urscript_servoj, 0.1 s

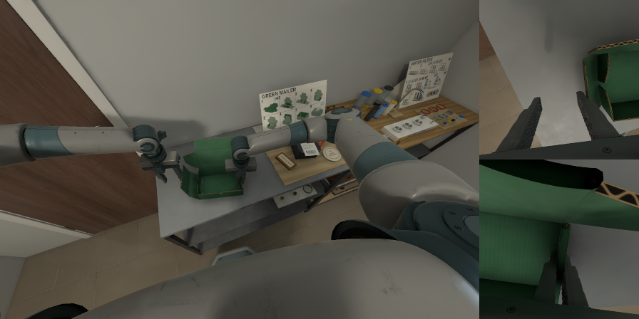R joints 66 31 -100 110 63 -77 91, 485 -117 27, 0 -1 -100, -13 -99 1, 9. L joints 88 37 -115 112 78 -67 70, 527 182 109, 0 0 -100, -13 -99 0, 62. Torso joints 861. Base. Head -14 54. Camera 122 -18 736, 56 -14 -81, -25 -97 0
servoj([1.1593, 0.5473, -1.7488, 1.9179, 1.0913, -1.3451, 1.5935]) # right
rq_move(238) # right
servoj([1.5315, 0.6469, -2.0038, 1.9532, 1.3552, -1.1645, 1.2266]) # left
rq_move(132) # left
set_torso([0.861])
set_base([0.000, 0.000, 0.0000])
set_head([-0.2508, 0.9486])

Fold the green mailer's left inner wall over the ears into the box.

servoj([1.1453, 0.5451, -1.7522, 1.9010, 1.0821, -1.3237, 1.5848]) # right
rq_move(247) # right
servoj([1.5331, 0.5433, -1.9654, 1.9572, 1.3756, -1.2015, 1.3261]) # left
rq_move(110) # left
set_torso([0.860])
set_base([0.000, 0.000, 0.0003])
